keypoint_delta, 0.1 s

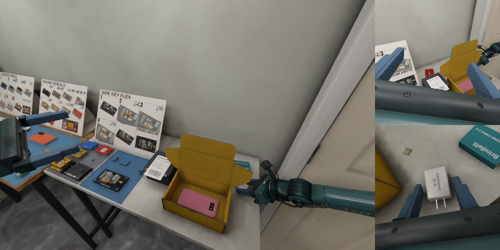R 228 548 366, -49 68 54, 75 0 66, 51. L -281 204 281, 78 7 63, 59 25 -76, 110. Base. Camera 568, 0 56 83, 100 0 0

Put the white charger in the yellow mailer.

R500500500520500518480500482 L500500500 B500500500
